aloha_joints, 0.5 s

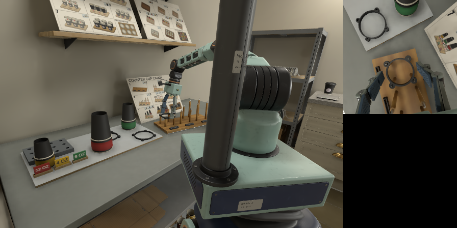R joints 14 71 48 55 -35 70 -92, 662 124 90, -9 20 -98, 91 41 0, 91. Torso joints 392. Camera -369 276 445, 93 -16 -33, -16 -99 4
[0.244, 1.244, 0.840, 0.968, -0.617, 1.224, -1.608, 0.66, 0.392]

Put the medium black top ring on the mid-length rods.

[0.230, 1.171, 0.849, 1.069, -0.611, 1.201, -1.554, 0.66, 0.393]
